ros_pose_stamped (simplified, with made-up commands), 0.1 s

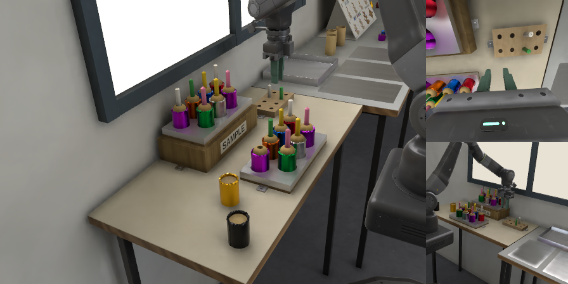R 536 -226 138, 0 1 -100, 0 -100 -1, 27. Base. Camera 60 863 607, 48 -72 -50, -85 -52 -7
pose: {position: {x: 0.5360, y: -0.2261, z: 0.1384}, orientation: {x: -1.000, y: 0.000, z: 0.001, w: 0.003}}
gripper: {position: 0.0267}
base: {forward: 0.0000, left: 0.0000, turn_left: 0.000}

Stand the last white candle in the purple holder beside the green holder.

pose: {position: {x: 0.5671, y: -0.2662, z: 0.1204}, orientation: {x: -1.000, y: 0.000, z: -0.001, w: 0.001}}
base: {forward: 0.0000, left: 0.0001, turn_left: 0.000}
